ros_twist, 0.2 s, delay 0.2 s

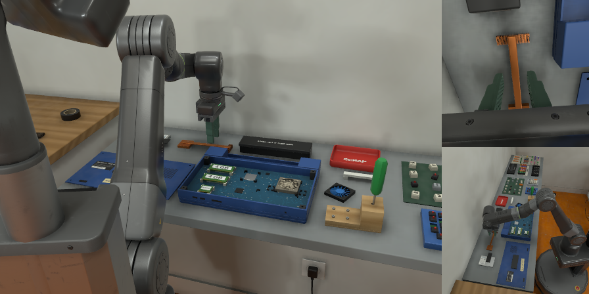R 656 -133 865, 0 2 -100, -94 33 0, 32. Base. Camera -486 -192 1438, 88 3 -47, 0 -100 -5

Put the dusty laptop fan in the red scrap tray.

twist: {linear: {x: -0.149, y: -0.116, z: 0.098}, angular: {x: 0.00, y: 0.00, z: 0.00}}
gripper: {position: 0.032}
cmd_vel: {linear: {x: 0.000, y: 0.000}, angular: {z: 0.00}}
